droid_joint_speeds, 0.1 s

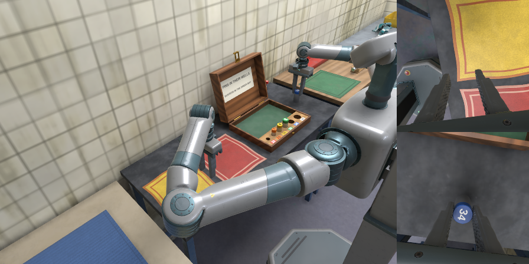R joints 81 67 -80 96 87 -92 -62, 578 -493 72, 0 0 -100, 100 0 0, 33. L joints 89 73 -74 130 100 -101 -32, 431 377 162, 0 0 -100, 100 0 0, 46. Torso joints 669. Base. Camera -148 863 933, 62 -49 -61, -67 -74 -8

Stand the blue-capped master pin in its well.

[0.17, 0.00, 0.08, 0.40, 0.15, -0.23, 0.42, 0.82, -0.04, 0.01, -0.02, 0.01, -0.04, 0.04, 0.00, 0.64, 0.020, 0.000, 0.000, 0.00]
